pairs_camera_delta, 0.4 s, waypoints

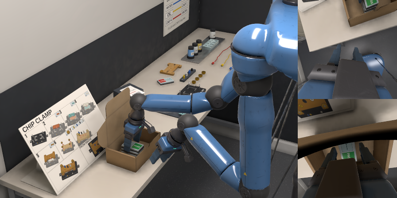R -74 196 1937, -15 82 55, 48 -43 76, 72. L 36 230 1704, -45 63 63, 79 -5 61, 40. Base. Camera 1160, -1 -87 -48

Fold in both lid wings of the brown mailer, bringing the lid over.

R: position x=+27 y=-97 z=-30 rotation rx=-0.5 ry=-12.1 rz=-6.3 | L: position x=-111 y=-64 z=+11 rotation rx=-0.2 ry=+23.0 rz=+10.9 | base forward=+0 left=+0 turn_left=+0.0
